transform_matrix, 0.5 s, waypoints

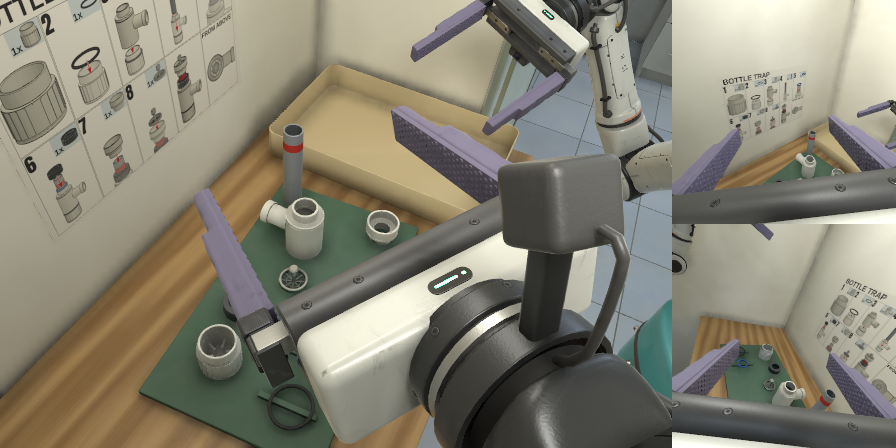R 367 -345 319, 70 66 -26, 71 -66 23, 128. L 500 6 474, 51 -81 -28, -81 -56 17, 128. Base. Camera 472 255 711, 3 -66 -75, -99 -13 7
right matrix: 0.020 0.711 0.703 0.367 0.347 -0.665 0.662 -0.345 0.938 0.230 -0.260 0.319; gripper: 0.128
left matrix: 0.293 -0.810 0.509 0.500 -0.141 -0.563 -0.814 0.006 0.946 0.167 -0.279 0.474; gripper: 0.128
base: 0.000 0.000 0.000

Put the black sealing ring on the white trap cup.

right matrix: 0.022 0.712 0.701 0.369 0.345 -0.664 0.663 -0.346 0.938 0.227 -0.261 0.318
left matrix: 0.295 -0.810 0.507 0.503 -0.143 -0.562 -0.815 0.005 0.945 0.169 -0.281 0.472
base: 0.035 -0.001 -0.053
